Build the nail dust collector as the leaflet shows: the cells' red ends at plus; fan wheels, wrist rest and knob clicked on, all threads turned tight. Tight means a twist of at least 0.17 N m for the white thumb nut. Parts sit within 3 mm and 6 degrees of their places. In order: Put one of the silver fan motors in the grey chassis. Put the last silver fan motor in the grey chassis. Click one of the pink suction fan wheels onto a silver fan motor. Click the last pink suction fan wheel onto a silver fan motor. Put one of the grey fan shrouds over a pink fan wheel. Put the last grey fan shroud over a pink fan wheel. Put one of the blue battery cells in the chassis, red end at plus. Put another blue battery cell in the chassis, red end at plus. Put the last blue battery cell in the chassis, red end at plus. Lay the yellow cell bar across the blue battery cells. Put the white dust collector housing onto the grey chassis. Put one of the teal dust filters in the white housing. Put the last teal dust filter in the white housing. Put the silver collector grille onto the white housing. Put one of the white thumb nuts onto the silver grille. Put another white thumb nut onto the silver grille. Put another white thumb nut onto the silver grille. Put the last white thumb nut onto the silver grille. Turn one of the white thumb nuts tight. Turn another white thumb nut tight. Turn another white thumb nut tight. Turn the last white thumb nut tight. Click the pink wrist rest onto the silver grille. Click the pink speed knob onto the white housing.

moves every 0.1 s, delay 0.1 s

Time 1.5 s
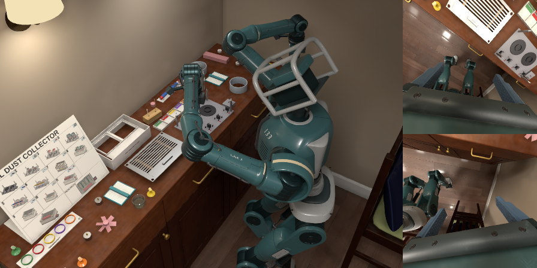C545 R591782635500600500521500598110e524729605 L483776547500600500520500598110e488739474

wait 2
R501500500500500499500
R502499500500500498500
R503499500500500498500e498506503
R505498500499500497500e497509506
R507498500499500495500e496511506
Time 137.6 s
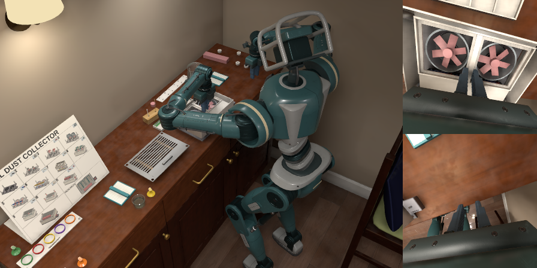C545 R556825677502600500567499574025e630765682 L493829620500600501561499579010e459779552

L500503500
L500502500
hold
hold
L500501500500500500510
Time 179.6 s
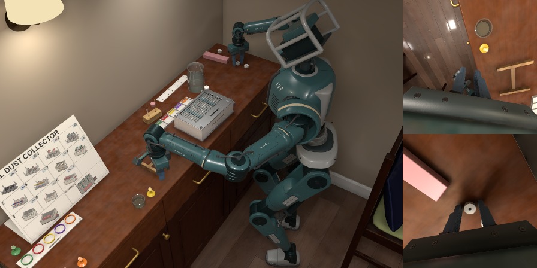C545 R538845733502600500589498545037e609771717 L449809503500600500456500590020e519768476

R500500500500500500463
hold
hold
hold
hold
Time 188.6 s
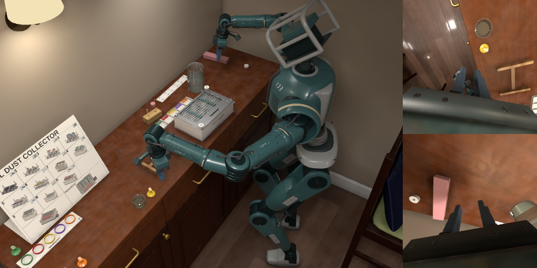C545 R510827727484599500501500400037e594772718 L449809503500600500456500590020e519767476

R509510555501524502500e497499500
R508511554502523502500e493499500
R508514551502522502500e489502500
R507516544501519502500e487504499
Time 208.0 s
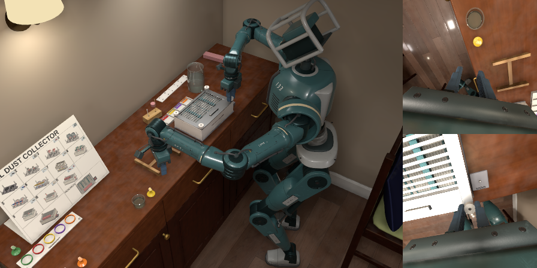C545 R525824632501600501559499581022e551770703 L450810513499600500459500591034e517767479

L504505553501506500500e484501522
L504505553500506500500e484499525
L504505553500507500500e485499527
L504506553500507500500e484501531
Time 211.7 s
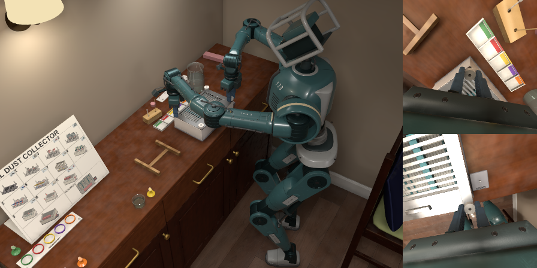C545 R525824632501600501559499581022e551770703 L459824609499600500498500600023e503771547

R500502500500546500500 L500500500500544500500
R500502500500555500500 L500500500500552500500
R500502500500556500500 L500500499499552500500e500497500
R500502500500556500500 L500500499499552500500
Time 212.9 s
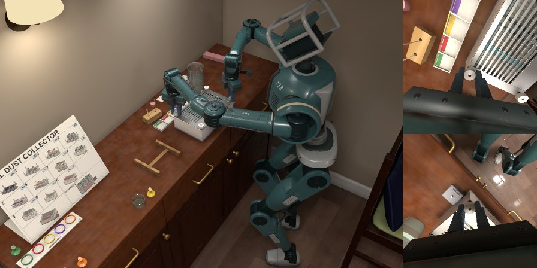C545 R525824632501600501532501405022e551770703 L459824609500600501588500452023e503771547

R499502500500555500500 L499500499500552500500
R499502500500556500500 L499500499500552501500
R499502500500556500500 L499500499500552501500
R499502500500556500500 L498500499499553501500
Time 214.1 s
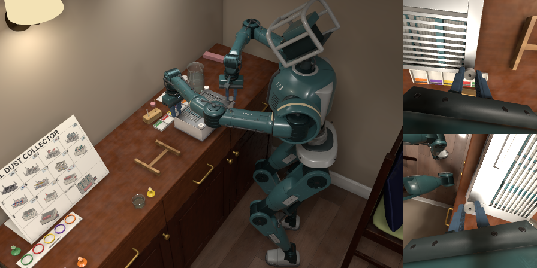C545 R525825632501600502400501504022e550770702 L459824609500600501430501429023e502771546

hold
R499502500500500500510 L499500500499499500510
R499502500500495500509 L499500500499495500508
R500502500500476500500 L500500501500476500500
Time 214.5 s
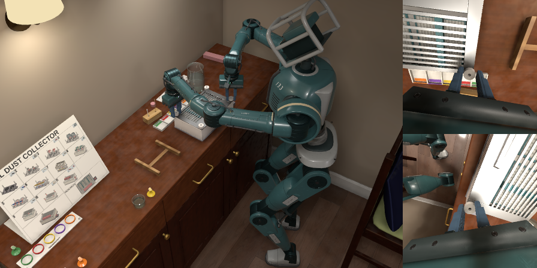C545 R525825632501600502400501503027e550770702 L459824609500600500431500427032e502771546

R500500500500456500500 L501500501501456500500e499498499
R500499500500447500500 L501500500500447500500
R500500500500445500500 L500500500500445500500
R500500500500445500500e501499502 L500501500500445500500
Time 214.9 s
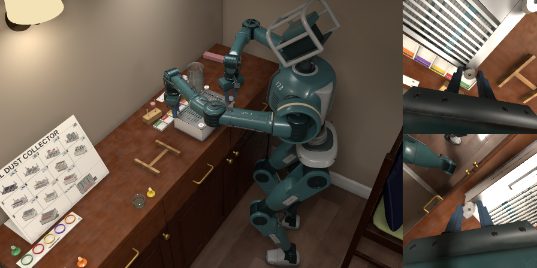C545 R524825632501600502418502443031e550770702 L459824609500600500488500401031e502770547

R500500501500445500500 L500501500500445500500
R500500500500445500500 L500500500500445500500e500498501
R500500500500445500500 L500500500501445500500
R500500500500445500500 L500500500501445500500
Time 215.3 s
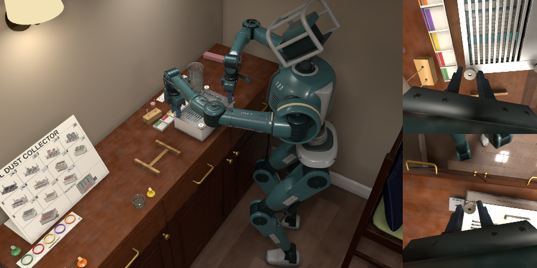C545 R524825632501600502486502401031e551770703 L459824609500600500565500424031e503771547

R500500500500445500500e500496501 L500500500500445499500
R500500500500445500500 L500500500500445499500
R500500500500445500500 L501500500500445500500
R500500500500445500500 L500500500500445500500e500499500
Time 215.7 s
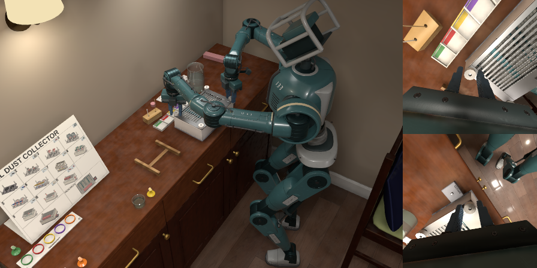C545 R525825632501600502564501423031e551769703 L459824609500600500600500497031e503771547

R500500500500445500500 L500500500500446500500
R500500500500445500500 L500500500500446500500
R500500500500445500500 L500501500501445500500e499499499
R500500500500445499500 L500500500501445500500
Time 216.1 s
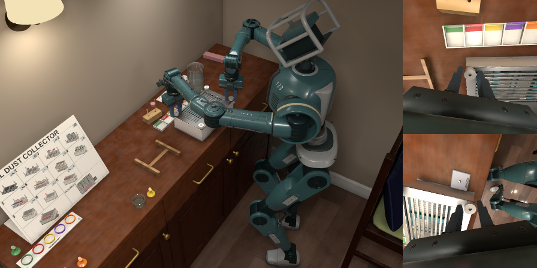C545 R525825632500600501600500495031e551770703 L459824609500600500571500571031e503771547

R500500500500445499500e499496500 L500499500500445500500
R500500500500445500500 L500500500500445499500
R500500500500445500500 L500501500501445500500
R500500500500445500500 L500501500501445500500
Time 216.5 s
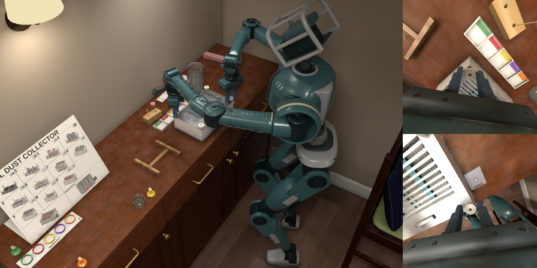C545 R525825632501600501572498570031e551769703 L459824609500600500496500600031e503771547

R500500500500445500500 L500500500500445500500e500498500
R500500500500445500500 L500499500500445500500
R500500500500445500500e500497501 L500499500500445500500
R500500500500445500500 L500500500501445500500
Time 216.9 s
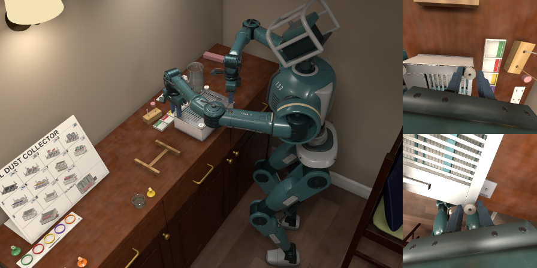C545 R525825632501600501497499600031e551770703 L459824609500600500424499565031e503771546

R500500500500445500500 L500501500501446500500
R500500500500445500500 L500501500500445500500
R500500500500449500469 L500500500500449500469
R500500500500469500500 L500500500500469500500
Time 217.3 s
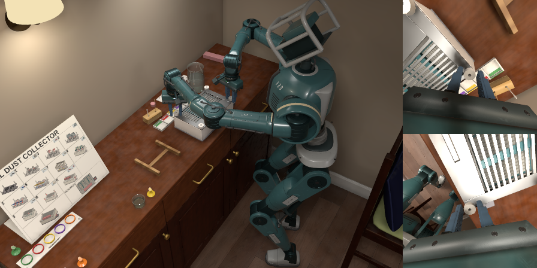C545 R524825632501600501425500566031e551770703 L459824609499600500401499488031e503772546

R500500500500494500500 L500500500500494500500
R500500500500523500500 L500500500500522500500e500495498
R500500500500545500500 L500500500500544500500
R500500500500553500500e500496501 L500500500500554500500
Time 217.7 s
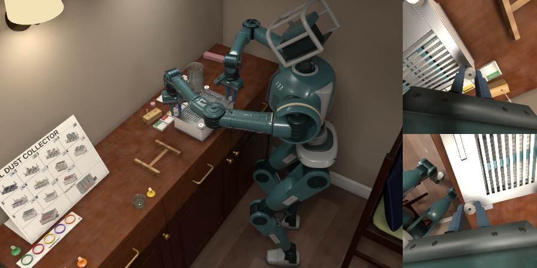C545 R525825632501600501429500571024e551770703 L459824609500600501400500494022e503772546

R500500500500554500500 L500500500500555500500
R500500500500555500500 L500500500499555500500
R500500500500555500500 L500500500499555500500
R500500500500555500500 L500500500500555500500e500496499
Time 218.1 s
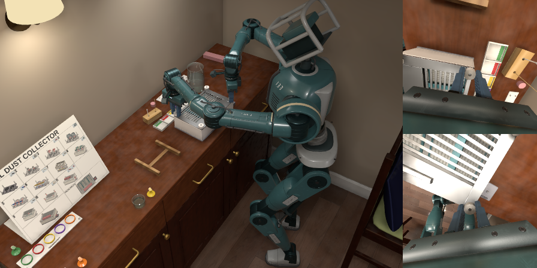C545 R525825632501600501503499600024e551770703 L459824609500600501428500570022e503772547

R500500500500555500500 L500500500500555500500
R500500500500555500500e500497501 L500500500500555501500
R500500500500555500500 L500500500500555501500
R500500499500555500500 L500500500500555500500
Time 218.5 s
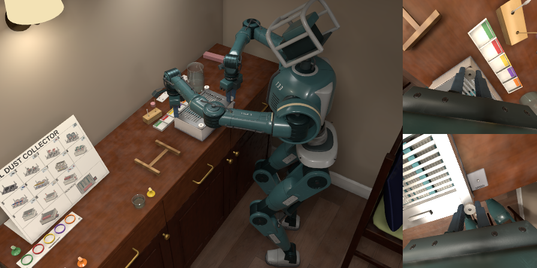C545 R525825632501600501576499566024e551770703 L459824609500600501502499600022e502771546

R500500499500555500500 L500500500499555500500
R500500499500555500500 L500500500500555501500
R500500499500555500500e499499499 L500500500500555501500e499497499
R499500499500555500500 L500500500499555501500
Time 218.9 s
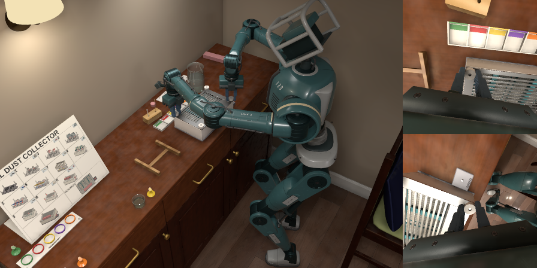C545 R525825632501600502599499489024e551770703 L459824609500600501575499567022e502772546

R499500499499556500500 L500500500499556500500
R499500499499555500500 L500500500499555500500
R499500499500555500500e500498500 L500500500499555501500e500498499
R499500500500555500500 L500500500500555501500
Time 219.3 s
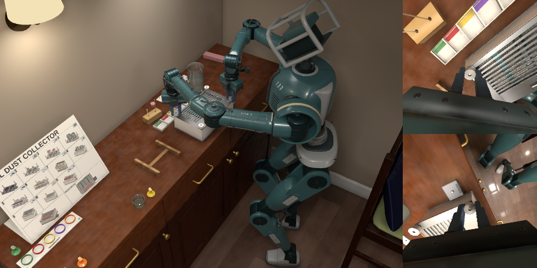C545 R525825632501600501560500420024e551771703 L459824609500600501600500490022e503771547

R499500500500556500500 L500500500500555501500
R499500500500555500500 L500500500500555501500
R499500500500555500500 L500500500500555501500e499497499
R499500500500555500500 L500500500500555501500
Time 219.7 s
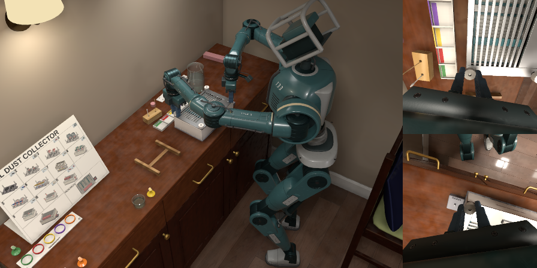C545 R525825632501600501481501402024e551771703 L459824609500600501560500420022e503771547

R499500500500555500500 L500500500500555501500
R499500500500555500500e500498500 L500500500500555501500
R499500500500556500500 L500500500500555501500
R499500500501555500500 L500500500500555501500
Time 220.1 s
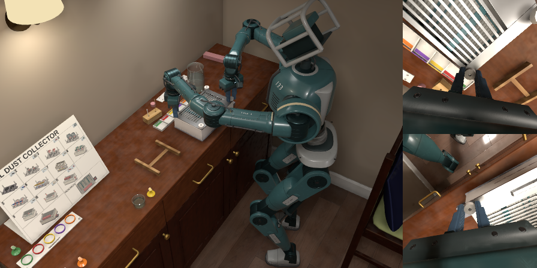C545 R525825632501600501415501447024e551770703 L459824609500600501482501402022e503771547

R499500500501551500500 L500500500500552500500e500498499
R499500500500532500500 L500500500500532500500
hold
hold
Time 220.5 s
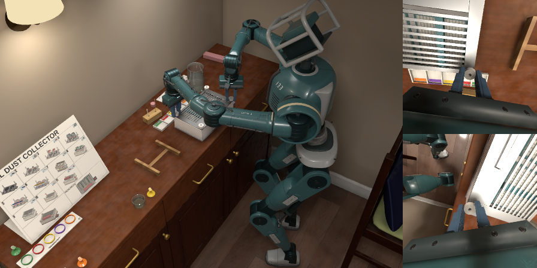C545 R525825632501600501400501504024e551771703 L459824609500600501430500429022e502770546

hold
R499500500500499500510 L500500500500499500510
R499500500500494500507 L500500500500495500509
R500500500500475500500 L500500500500476500500
R501500500500456500500e500497500 L500500500500456500500
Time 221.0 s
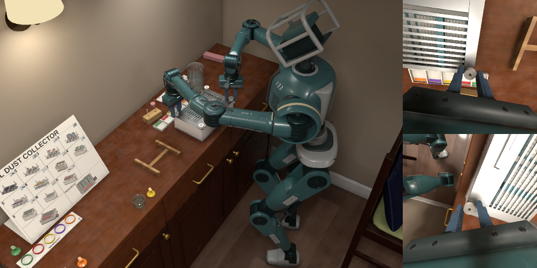C545 R524825632501600501400501501034e551771703 L459824609500600501432501426032e502770546

R500500501500447500500 L500500500500447500500
R500500500500445500500 L500500500500445500500
R500500500500445500500 L500500500500445500500e500498500
R500500500500445500500 L500500500500445500500
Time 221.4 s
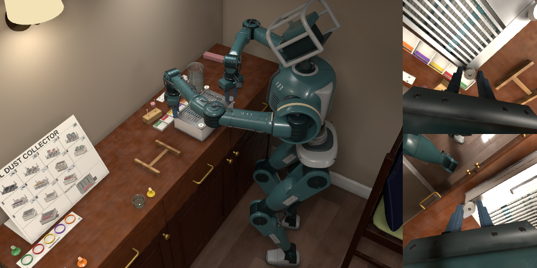C545 R524825632501600501425502434031e551770703 L459824609500600501498501400031e503771547

R500500500500445500500e500496501 L500500499500445500500
R500500500500445500500 L500500500501445500500
R500500500500445500500 L500500500501445500500
R500500500500445500500 L500500500500445499500e501500501
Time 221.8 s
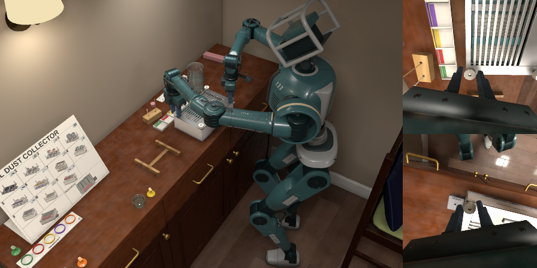C545 R524825632501600501497502400031e550770703 L459824609499600501572501431031e502771546

R500500500500445500500 L500500500500445499500
R500500500500445500500 L500500500500446500500
R500500500499445500500 L500501500500446500500e500498500
R500500500499445500500 L500500500500445500500
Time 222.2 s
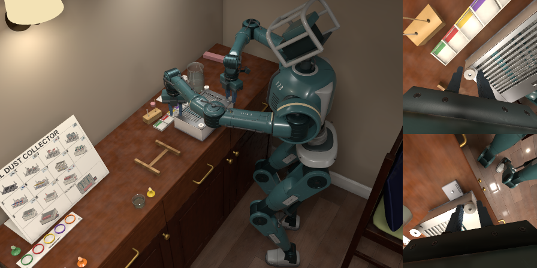C545 R525825632501600502572500431031e550770703 L459824609500600500600500506031e503771547

R500500500500446500500e500497501 L500499500500445500500
R500500500500445500500 L500500500501445500500
R500500500500445500500 L500500500501445500500
R500500500500445500500 L500500500500445500500
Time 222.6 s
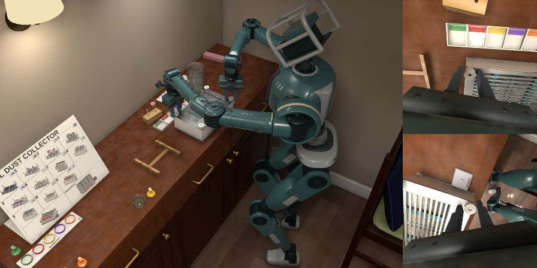C545 R524825632501600501600499506031e551770703 L459824609500600500563500577031e503771547

R500500500500445500500 L500500500500445500500e500497500
R500500500500445500500 L500500500501445500500
R500500500500445500500e499496500 L500500500501445500500
R500500500500445500500 L500501500500445499500
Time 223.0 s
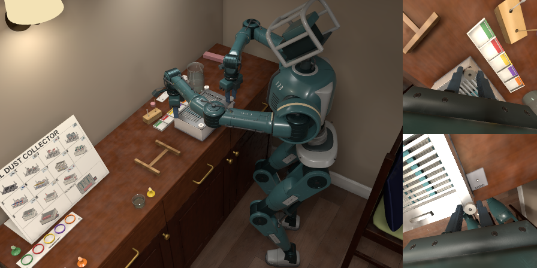C545 R524825632501600501563499577031e551770703 L459824609499600501485499599031e502771546

R500500500500446500500 L500500500500446500500
R500500500500446500500 L500500500501446500500
R500500500500445500500 L500500500501445500500e499500500
R500500500500445500500 L500500500500445500500
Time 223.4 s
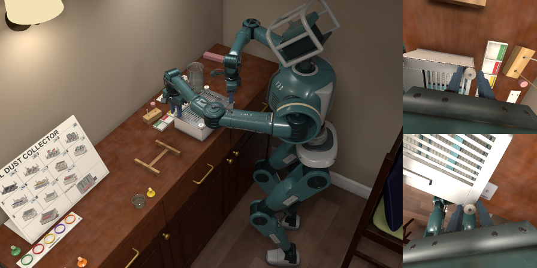C545 R525825632501600501486499599031e551770703 L459825609500600501418499557031e503772546

R500500500500445500500 L500500500500445500500
R500500500500449500469 L500500500500449500469
R500500500500469500500 L500500500500469500500
R500500500500494500500 L500500500500494500500
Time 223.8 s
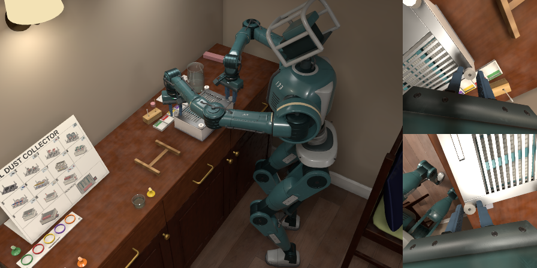C545 R525825632501600501416500554025e551770703 L459824609500600500403500474024e503773547

R500500500500522500500e500497500 L500500500500522500500e499497500
R500500500500544500500 L500500500500544500500
R500500500500553500500 L500500500500554500500
R500500500500555500500 L500500500500555500500e500496498
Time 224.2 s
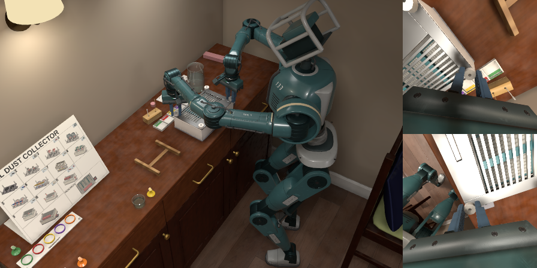C545 R525825632501600501444500583024e551770703 L459825609500600500401500515024e503773547

R500500500500555500500 L500500500500555500500
R500500500500555500500e500498500 L500500500500555500500
R500500500500555500500 L500500500500555500500
R500500500500555500500 L500500500500555500500
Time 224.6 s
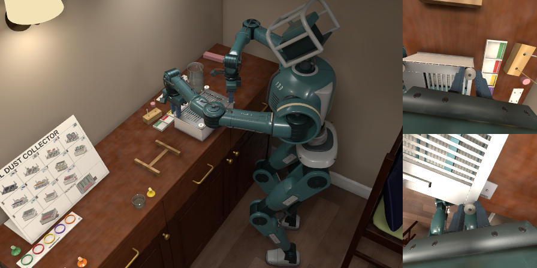C545 R524825632501600501513499599024e551770703 L459825609500600501435499576024e502771546

R500500500500555500500 L500500500500554501500
R500500499500555500500 L500500500500555501500
R500500499500555500500e499498499 L500500500500555500500e500497500
R500500499500555500500 L500500500499555500500
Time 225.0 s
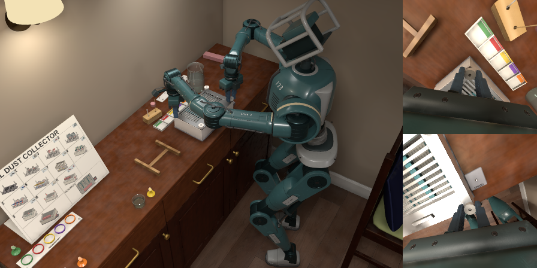C545 R525825632501600501582499558024e551771703 L459825609500600501512499599024e503772546

R500500499500555500500 L500500500499555500500
R500500499500555500500 L500500500499555500500
R499500499500555500500e498498498 L500500500500555501500
R499500499500555500500 L500500500500556501500
